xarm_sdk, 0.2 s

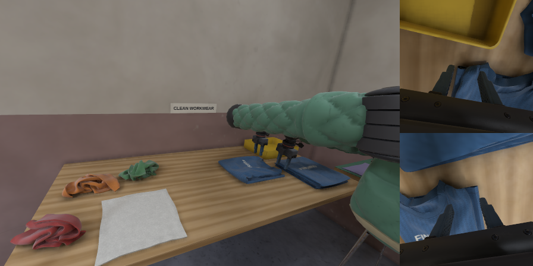R 638 -179 77, 10 0 -99, -99 0 -10, 50. L 875 -206 54, -3 0 -100, -100 0 3, 46. Base. Camera -50 702 531, 87 -40 -28, -40 -91 7
right.set_servo_cartesian([638.2, -179.4, 76.7, -174.2, -0.1, -89.9])
right.set_gripper_position(384)
left.set_servo_cartesian([874.7, -206.1, 54.0, 178.3, -0.1, -89.8])
left.set_gripper_position(354)
base.move(0.0, 0.0, 0.0)

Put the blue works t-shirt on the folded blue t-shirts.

right.set_servo_cartesian([637.9, -179.4, 74.4, -174.2, -0.3, -89.9])
left.set_servo_cartesian([874.6, -199.1, 70.4, 176.4, 0.0, -89.8])
left.set_gripper_position(338)
base.move(0.0, -0.1, 0.0)
